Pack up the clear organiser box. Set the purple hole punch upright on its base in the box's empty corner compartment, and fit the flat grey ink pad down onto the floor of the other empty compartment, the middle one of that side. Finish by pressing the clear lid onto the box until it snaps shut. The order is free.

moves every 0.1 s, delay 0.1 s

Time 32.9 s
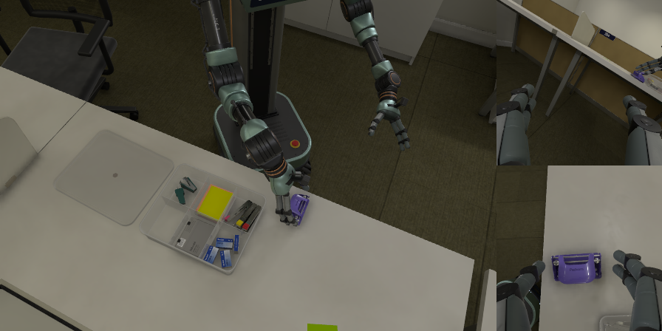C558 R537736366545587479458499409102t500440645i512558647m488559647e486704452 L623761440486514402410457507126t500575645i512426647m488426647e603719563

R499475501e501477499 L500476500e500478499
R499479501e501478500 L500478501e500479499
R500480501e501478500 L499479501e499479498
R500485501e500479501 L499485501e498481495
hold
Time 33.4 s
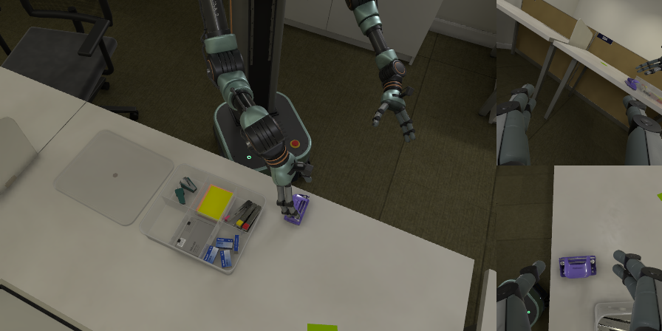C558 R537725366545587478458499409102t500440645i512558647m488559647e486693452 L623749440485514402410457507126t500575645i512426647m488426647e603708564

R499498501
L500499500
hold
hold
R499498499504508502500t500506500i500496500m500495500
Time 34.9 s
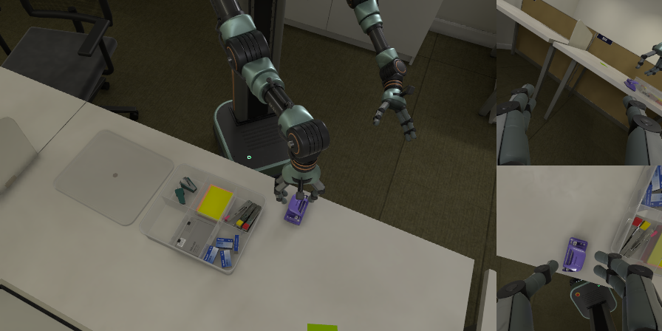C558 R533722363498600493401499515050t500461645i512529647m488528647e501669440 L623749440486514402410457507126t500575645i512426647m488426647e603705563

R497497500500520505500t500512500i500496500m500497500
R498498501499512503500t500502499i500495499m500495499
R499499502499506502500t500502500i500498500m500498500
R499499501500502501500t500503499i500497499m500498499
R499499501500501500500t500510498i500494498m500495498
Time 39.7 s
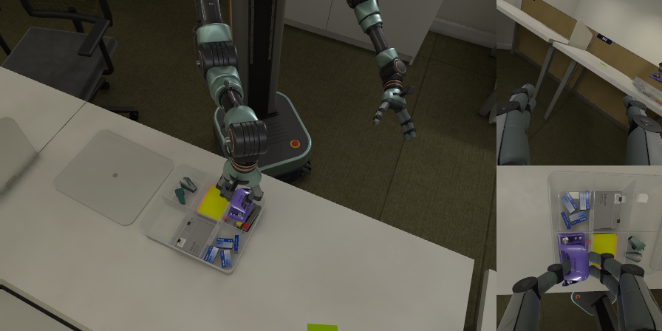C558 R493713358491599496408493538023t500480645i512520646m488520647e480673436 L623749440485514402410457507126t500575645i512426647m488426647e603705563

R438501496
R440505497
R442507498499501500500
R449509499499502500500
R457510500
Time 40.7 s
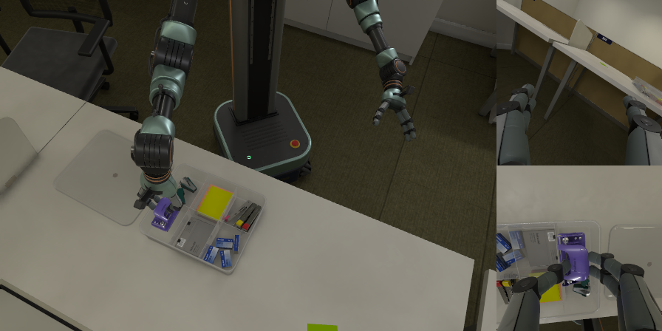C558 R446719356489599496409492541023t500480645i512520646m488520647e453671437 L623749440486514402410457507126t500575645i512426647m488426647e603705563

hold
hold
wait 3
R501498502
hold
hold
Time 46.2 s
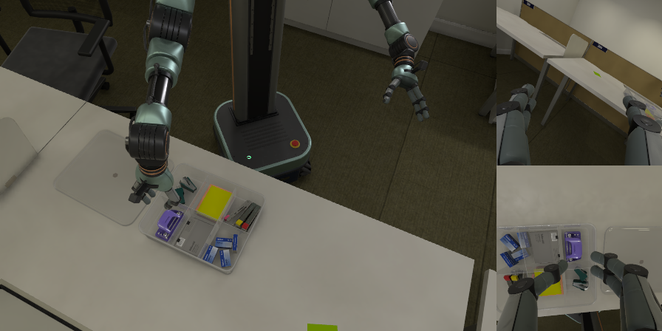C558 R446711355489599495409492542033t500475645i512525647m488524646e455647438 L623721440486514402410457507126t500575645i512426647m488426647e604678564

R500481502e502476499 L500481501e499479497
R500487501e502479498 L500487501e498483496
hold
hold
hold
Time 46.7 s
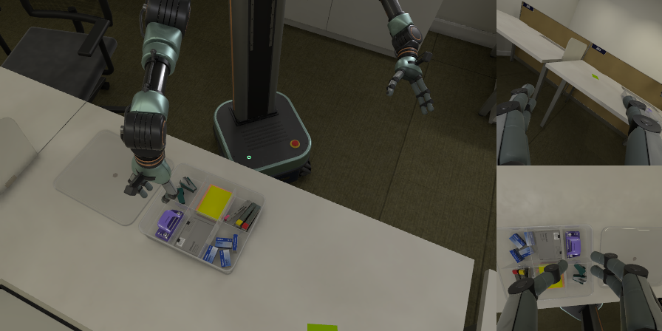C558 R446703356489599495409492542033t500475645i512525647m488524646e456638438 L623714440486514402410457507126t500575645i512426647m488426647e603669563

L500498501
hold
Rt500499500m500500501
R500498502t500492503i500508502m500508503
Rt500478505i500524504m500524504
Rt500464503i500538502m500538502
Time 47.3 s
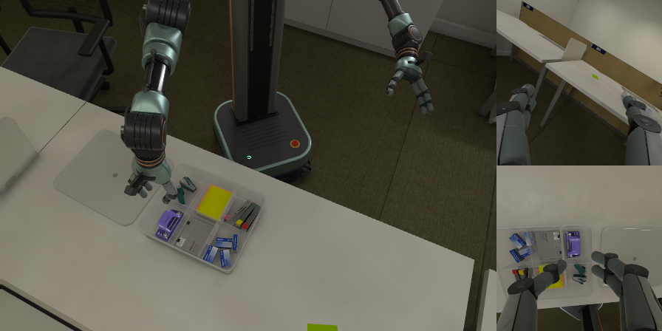C558 R446703356489599495409492542041t500470647i512528648m488528648e455638438 L623714440486514402410457507126t500575645i512426647m488426647e603670563

Rt500460498i500537498m500537498
Ri500528496m500529496
Rt500484495
Rt500494498m500507498
Rt500497499
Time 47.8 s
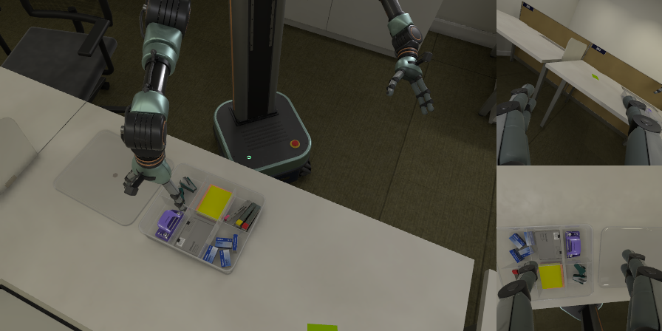C558 R446703356489599495409492542126t500426646i512573647m488573647e455638438 L623714440486514402410457507126t500575645i512426647m488426647e603670563

R499499503500499499500t500505500i500496499m500496499
R495504511501495499500t500512500i500489500m500489500
R490510521502488499500i500489499m500489499
R483517534503479499500t500509499i500490499m500489499
R477522545503472499500t500507499i500490499m500490499
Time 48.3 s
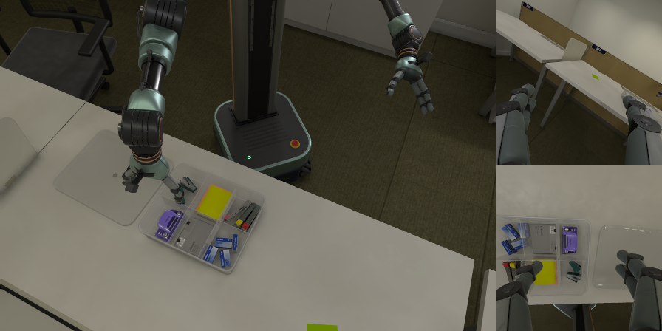C558 R444706361491600496405493530109t500437646i512562647m488562647e452642441 L623714440485514402410457507126t500575645i512426647m488426647e603670563

R476524550503468499500t500506500i500488500m500488500
R476525552503466499500t500506500i500487500m500487500
R477524551502466499500t500506500i500487497m500487497
R478523551501467499500t500507500i500488492m500488492
R478523552501467499500t500508500i500486485m500486485
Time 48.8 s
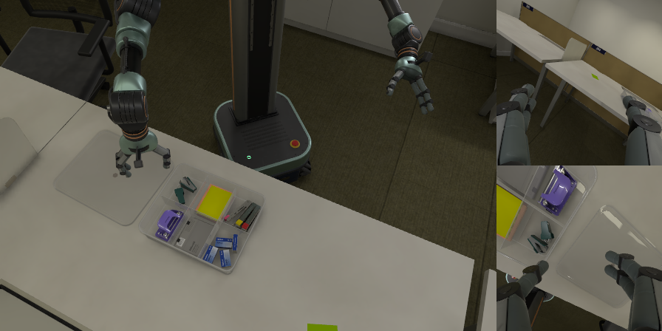C558 R432719386494600496404493474081t500446646i512544645m488544645e431653465 L623714440485514402410457507126t500575645i512426647m488426647e603670563

R477523553502467500500t500509498i500488487m500488487
R478522552502468500500t500509495i500489492m500489492
R478521551501469500500t500510491i500490497m500490497
R481518545501473500500t500510487i500489499m500489499
R485514536501479500500t500512489i500488500m500488500
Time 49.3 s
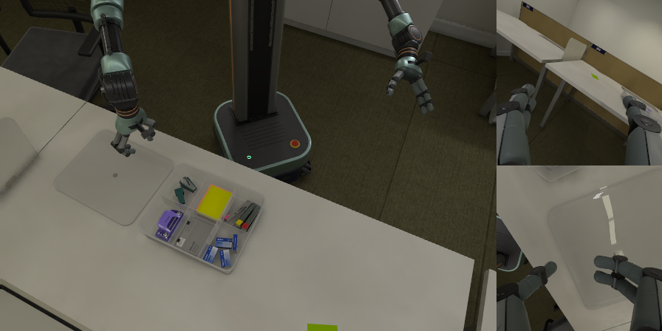C558 R420731413496600495434494425048t500461639i512525631m488525631e410645487 L623714440485514402410457507126t500575645i512426647m488426647e603670563

R489510527500484500500t500510493i500495500m500495500
R493506519500489499500t500508497i500495500m500495500
R495504513500493500500t500506499
R497502507500497500500t500505500
R499500503t500507500
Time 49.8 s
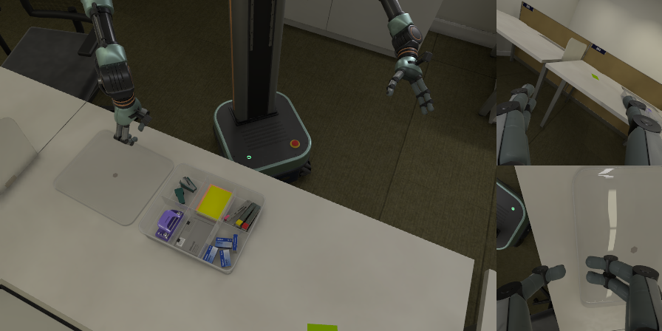C558 R416736423498600495452495412025t500474630i512516631m488516631e403637493 L623714440486514402410457507126t500575645i512426647m488426647e603670563

Rt500506500
Rt500506500
Rt500501499i500499500m500499500
Rt500503498i500497499m500497499
Rt500501499i500499499m500499499
R500500501t500502500i500501500m500501500
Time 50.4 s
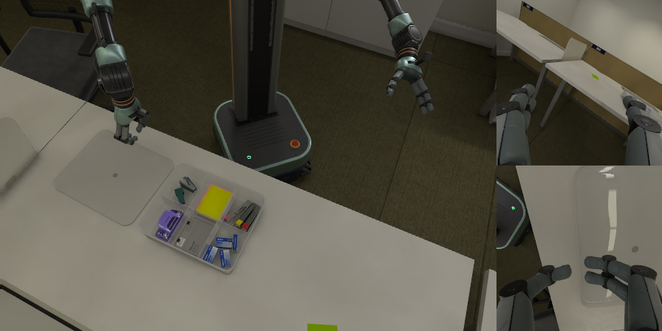C558 R416736424498600495452495412015t500482629i512514630m488514630e403637494 L623714440486514402410457507126t500575645i512426647m488426647e603670563

R500504501t500501501
R500509501
R499515500500499500500
R499521500
R499524501
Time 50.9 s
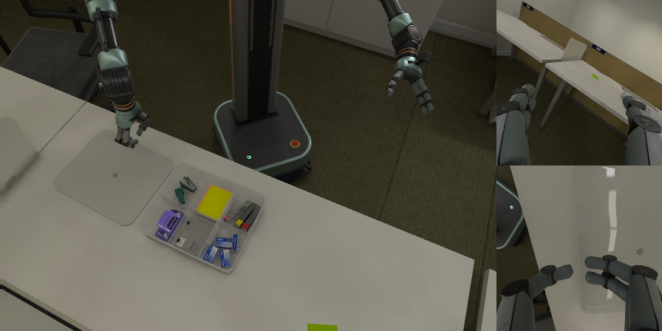C558 R416741424498600495453495412015t500483629i512515630m488515630e406641494 L623714440486514402410457507126t500575645i512426647m488426647e603670563

R499523501
R499517501500500501500
R500512501
R500505501 L500499501
R500501501
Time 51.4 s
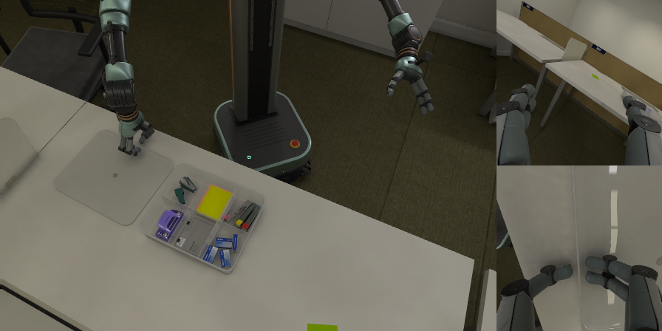C558 R415750423498600496453495412015t500483629i512515630m488515630e414650494 L623714440486514402410457507126t500575645i512426647m488426647e603670563

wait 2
Rt500505500i500496501m500496501
hold
R500500501t500505500i500496500m500496500
Rt500504500i500495500m500495500
Rt500498500i500495500m500495500
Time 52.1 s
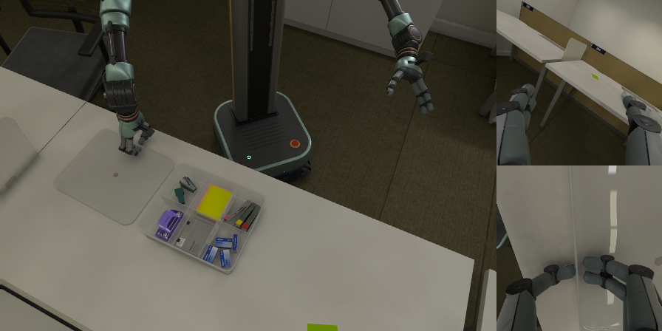C558 R415750423497600495453495412008t500487630i512512630m488512630e414651494 L623714440486514402410457507126t500575645i512426647m488426647e603670563

Rt500498500i500495500m500495500
Ri500495500m500495500
Rt500501499i500501500m500501500
Rt500509495i500495497m500495497
Rt500516490i500490493m500490493
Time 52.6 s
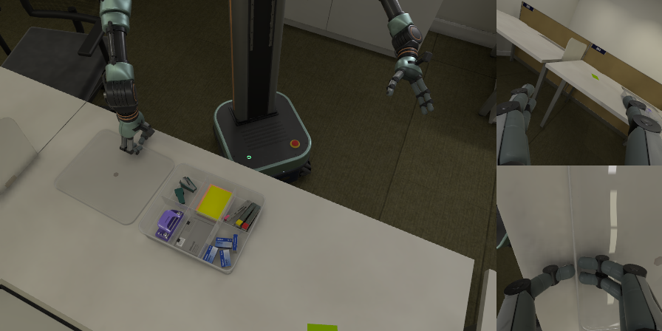C558 R415750423498600495453495412004t500486629i512507630m488507630e414651494 L623714440486514402410457507126t500575645i512426647m488426647e603670563

R500499501t500518487i500487491m500487491
Rt500515489
R500500500t500516489i500486492m500486492
hold
R500500501t500517489
R500501501t500517488
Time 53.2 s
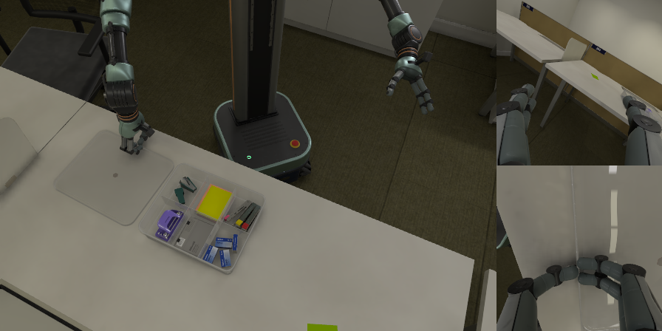C558 R415751423498600496453495412000t500491628i512505629m488505629e414651494 L623714440486514402410457507126t500575645i512426647m488426647e603670563

hold
hold
R500493501
R500485501499500501500
R500472500497500502500
R504463500496499502500
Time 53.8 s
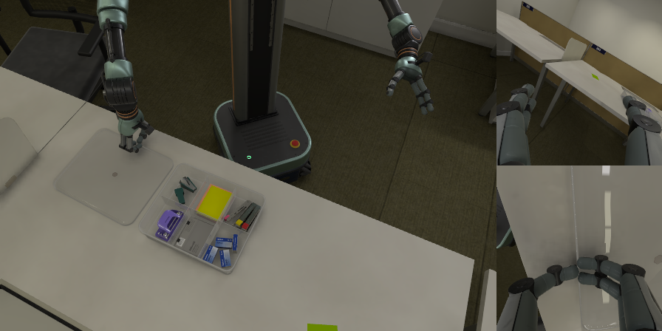C558 R415747423497600495453494412000t500491628i512505630m488505630e412649495 L623714440486514402410457507126t500575645i512426647m488426647e603670563

R516461496496497500500
R530465490497495499500
R541474485499492499500
R549482481500489500500
R552489480500487500500
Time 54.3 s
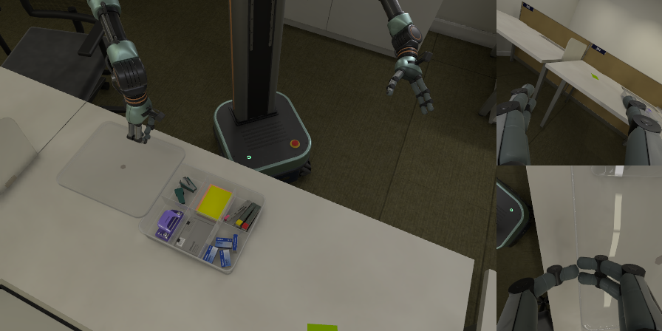C558 R428731418497599490461490408000t500491629i512505630m488505630e405639494 L623714440486514402410457507126t500575645i512426647m488426647e603670563

R554492481499487500500
R554494482499487501500
R552496482500488501500
R552498482500489501500
R553499482500489500500
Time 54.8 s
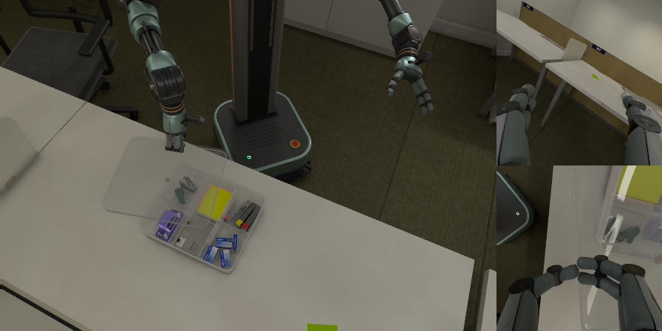C558 R455728408499600490483490402000t500491629i512505630m488505630e427660489 L623714440486514402410457507126t500575645i512426647m488426647e603670563

R550501483499488500500
R546503484500489501500
R531507490501493501500
R514510496502497500500
R502512500502500500500
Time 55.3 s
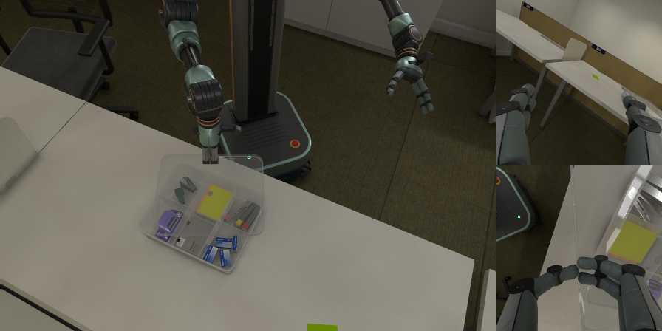C558 R477730400500600492499492400000t500491629i512505630m488505630e453670481 L623714440486514402410457507126t500575645i512426647m488426647e603670563

R499510500
R499507501501500500500
R500505501
R500503501
R500501501
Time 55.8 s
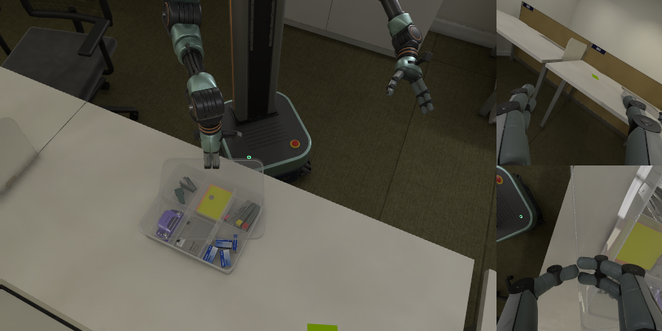C558 R477735400500600494500494400000t500491629i512505630m488505630e456670479 L623714440486514402410457507126t500575645i512426647m488426647e603670563

hold
hold
R499500501501501499500t500509494i500492495m500492495
R499499501t500501500i500499500m500499500
Rt500498500i500501500m500501500
R499498500t500497500i500503500m500503500
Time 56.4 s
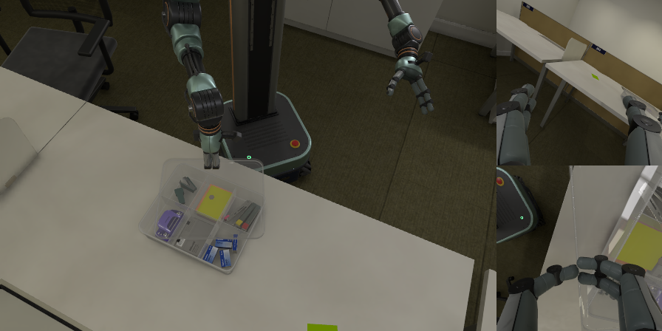C558 R477735400500600495499495400000t500490629i512505630m488506630e455670479 L623714440486514402410457507126t500575645i512426647m488426647e603670563

R499493501t500496500i500504500m500504500
R500486501499500501500t500492500i500510500m500510500
R502479502491505503500t500487500i500515500m500515500
R505478504483511506500t500490500
R506483507476516506500
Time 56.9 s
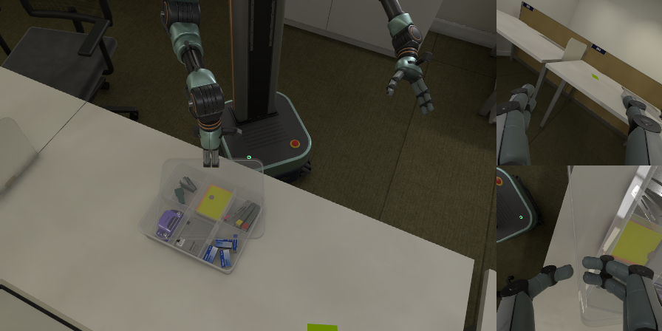C558 R477730400498600491497491400016t500481629i512515630m488515630e455670481 L623714440486514402410457507126t500575645i512426647m488426647e603670563

R506490507473519505500i500504501m500504501
R506496507471520504500
R506500507470519503500
R506504508469516503500
R505506508469512503500
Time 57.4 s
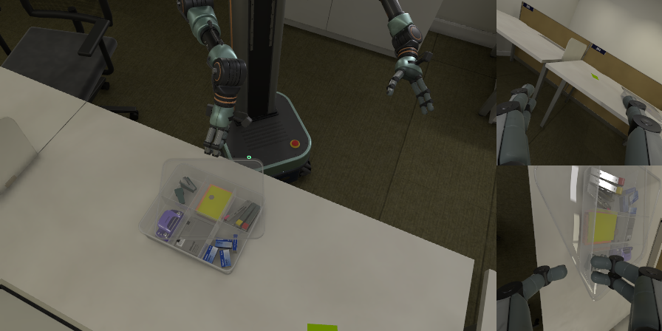C558 R480725402480585450469447421031t500475629i512523631m488523631e464675505 L623714440486514402410457507126t500575645i512426647m488426647e603670563

R505508507473505505500
R505510506477499507500
R504512504480495508500
R504514502482491509500
R503515501486488510500
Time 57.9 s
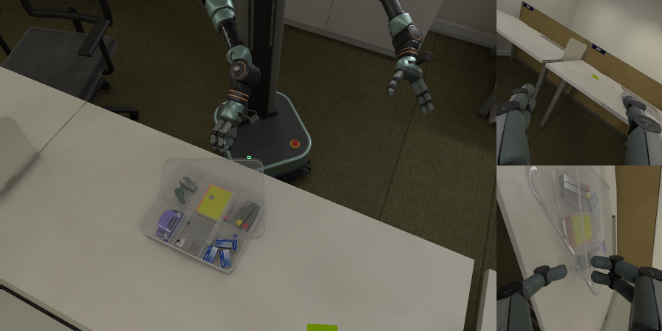C558 R482729404470553421471416455031t500475629i512523631m488523631e475673521 L623714440486514402410457507126t500575645i512426647m488426647e603670563

R502513500491488509500
R501510499494490507500
R500506498496493505500
R500503499498496503500
hold
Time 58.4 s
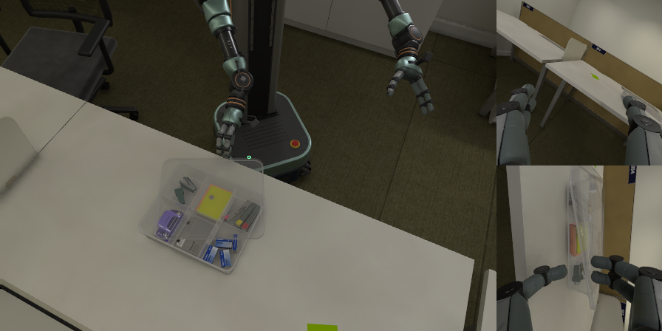C558 R484735404479536409491407466031t500475629i512523631m488523631e472673520 L623714440486514402410457507126t500575645i512426647m488426647e603670563

hold
hold
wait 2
R498499500
R497499500
hold
